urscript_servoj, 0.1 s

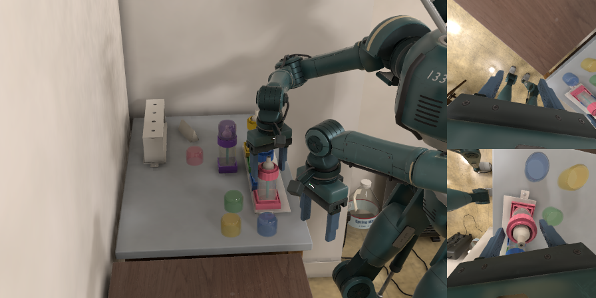R joints 58 41 -64 110 -111 101 141, 420 -166 113, 0 0 -100, 98 19 0, 72. L joints 102 45 -103 108 -83 83 -103, 436 183 192, -1 0 -100, 26 -96 0, 72. Torso joints 416. Base. Camera 893 1083 962, -23 -83 -51, -96 27 0
servoj([1.0194, 0.7139, -1.1189, 1.9225, -1.9336, 1.7657, 2.4620]) # right
rq_move(87) # right
servoj([1.7773, 0.7889, -1.7975, 1.8876, -1.4534, 1.4560, -1.8010]) # left
rq_move(87) # left
set_torso([0.416])
set_base([0.000, 0.000, 0.0000])

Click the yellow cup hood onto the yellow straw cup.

servoj([1.0559, 0.7093, -1.0975, 1.9342, -1.8942, 1.8069, 2.4779]) # right
set_base([0.000, 0.000, 0.0002])
